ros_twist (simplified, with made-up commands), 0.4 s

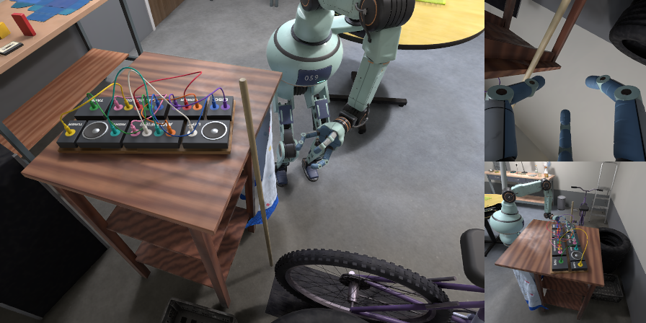R 480 -170 785, 57 -82 -3, 82 57 1, 69, tips 0 -43 146, 37 21 146, -37 22 146. Base. Camera 1029 -449 1478, -63 7 -77, 17 98 -5

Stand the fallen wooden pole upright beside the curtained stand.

twist: {linear: {x: -0.001, y: -0.001, z: 0.057}, angular: {x: 0.00, y: 0.02, z: 0.00}}
gripper: {position: 0.070}
thumb: {thumb_x: 0.000, thumb_y: 0.000, thumb_z: 0.000}
index: {index_x: 0.000, index_y: 0.000, index_z: 0.000}
middle: {middle_x: 0.000, middle_y: 0.000, middle_z: 0.000}
cmd_vel: {linear: {x: 0.000, y: 0.000}, angular: {z: 0.000}}
